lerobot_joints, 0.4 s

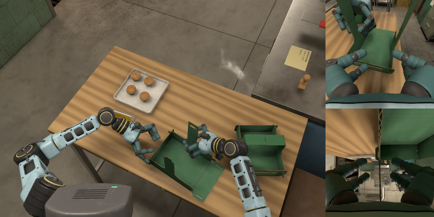R joints 49 32 -54 85 97 -57 -143, 538 -1 89, 10 82 -56, -99 12 1, 45, tips 19 -31 117, 19 30 117, -19 31 117, -19 -30 117. L joints 22 54 -30 111 108 -61 31, 436 103 114, 7 -87 -49, -100 -9 2, 46, tips 19 30 115, 19 -32 117, -19 -33 118, -19 62 131. Torso joints 737. Base. Camera 40 -179 1159, 46 27 -85, 46 -88 -3
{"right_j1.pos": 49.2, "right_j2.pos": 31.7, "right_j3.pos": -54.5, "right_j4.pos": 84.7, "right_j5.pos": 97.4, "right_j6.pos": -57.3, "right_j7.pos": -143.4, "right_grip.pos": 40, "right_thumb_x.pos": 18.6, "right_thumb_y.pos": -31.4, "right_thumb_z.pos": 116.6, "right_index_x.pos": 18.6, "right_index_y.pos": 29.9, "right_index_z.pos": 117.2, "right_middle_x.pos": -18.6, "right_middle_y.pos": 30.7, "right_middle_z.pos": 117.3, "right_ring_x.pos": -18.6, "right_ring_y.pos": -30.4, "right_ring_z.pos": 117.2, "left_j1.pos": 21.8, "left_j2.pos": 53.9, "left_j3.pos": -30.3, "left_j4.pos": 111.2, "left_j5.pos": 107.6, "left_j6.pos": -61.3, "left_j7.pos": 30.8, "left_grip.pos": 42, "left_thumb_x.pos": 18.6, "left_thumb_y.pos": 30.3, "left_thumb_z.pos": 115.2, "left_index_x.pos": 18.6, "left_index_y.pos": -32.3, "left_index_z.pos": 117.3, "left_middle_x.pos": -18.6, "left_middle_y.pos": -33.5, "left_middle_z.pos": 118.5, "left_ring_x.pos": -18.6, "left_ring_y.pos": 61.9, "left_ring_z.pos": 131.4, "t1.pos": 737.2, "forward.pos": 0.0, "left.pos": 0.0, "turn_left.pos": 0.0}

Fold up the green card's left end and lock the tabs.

{"right_j1.pos": 49.0, "right_j2.pos": 38.1, "right_j3.pos": -51.1, "right_j4.pos": 89.1, "right_j5.pos": 101.0, "right_j6.pos": -61.1, "right_j7.pos": -142.8, "right_grip.pos": 71, "right_thumb_x.pos": 18.6, "right_thumb_y.pos": -48.0, "right_thumb_z.pos": 130.9, "right_index_x.pos": 18.6, "right_index_y.pos": 47.9, "right_index_z.pos": 131.1, "right_middle_x.pos": -18.6, "right_middle_y.pos": 48.3, "right_middle_z.pos": 131.2, "right_ring_x.pos": -18.6, "right_ring_y.pos": -48.1, "right_ring_z.pos": 131.2, "left_j1.pos": 21.2, "left_j2.pos": 50.1, "left_j3.pos": -32.3, "left_j4.pos": 111.8, "left_j5.pos": 110.8, "left_j6.pos": -63.2, "left_j7.pos": 23.0, "left_grip.pos": 32, "left_thumb_x.pos": 18.6, "left_thumb_y.pos": 26.6, "left_thumb_z.pos": 111.0, "left_index_x.pos": 18.6, "left_index_y.pos": -26.7, "left_index_z.pos": 110.8, "left_middle_x.pos": -18.6, "left_middle_y.pos": -26.8, "left_middle_z.pos": 111.2, "left_ring_x.pos": -18.6, "left_ring_y.pos": 50.3, "left_ring_z.pos": 131.5, "t1.pos": 738.6, "forward.pos": -0.1, "left.pos": -0.1, "turn_left.pos": 0.0}
